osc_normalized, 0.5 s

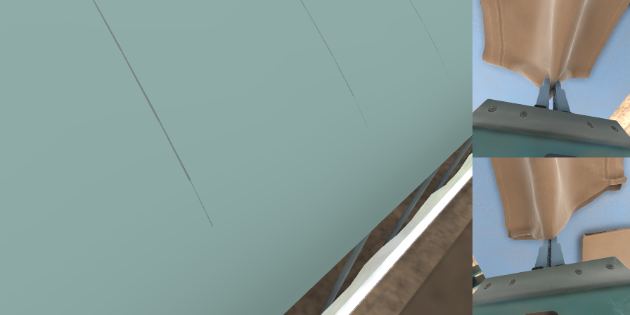R 469 170 122, 2 11 -99, 100 9 3, 4. L 469 409 125, 2 0 -100, -100 -1 -2, 8. Base. Camera 1309 -625 1065, -58 48 -66, 63 78 2

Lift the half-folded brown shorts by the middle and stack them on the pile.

[0.008, -0.032, 0.321, -0.001, -0.061, -0.057, 1.00, 0.008, -0.030, 0.315, 0.010, -0.066, 0.001, 0.91, 0.000, 0.000, 0.000]
